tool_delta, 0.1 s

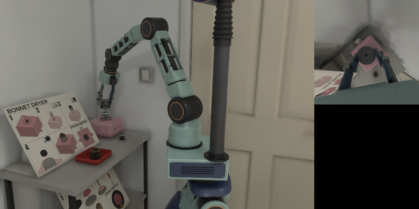R -291 336 1543, -23 94 26, 75 0 67, 57. Base. Camera 527, 0 22 97, 100 0 0

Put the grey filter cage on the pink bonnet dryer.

R496500511500499500490 B500500500
